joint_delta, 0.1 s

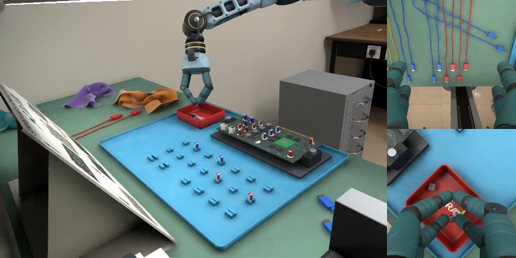R joints 73 96 -88 79 -60 66 -163, 408 -558 67, 29 32 -90, 73 -68 -1, 0, tips 19 -5 131, 19 8 131, -19 11 131, -19 -11 132. L joints 96 27 -72 87 -86 111 -29, 489 102 266, 0 0 -100, 0 -100 0, 112, tips 19 66 131, 19 -66 131, -19 -66 131, -19 66 131. Torso joints 655. Base. Camera 890 139 381, -50 -75 -43, -81 58 -9

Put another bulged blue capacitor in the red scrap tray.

R497498497495499495496500t500502499i500498499m500495498r500505498 B500500500
